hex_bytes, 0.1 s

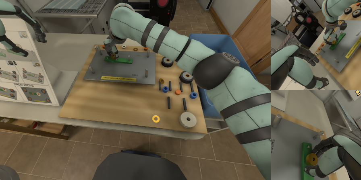R -116 332 396, 1 100 0, -70 1 71, 32, tips 13 17 104, 18 62 106, 3 62 105. L -260 149 227, 0 100 0, -29 0 -96, 42, tips 12 -12 104, 17 -66 105, 3 -67 105. Base. Head 7 42. Camera 392, -3 85 52, 100 4 0

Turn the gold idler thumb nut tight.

8008067FC8017FD5D6992800800800800800800800800800800800800800800800794800800800800800800800800800800800800800800
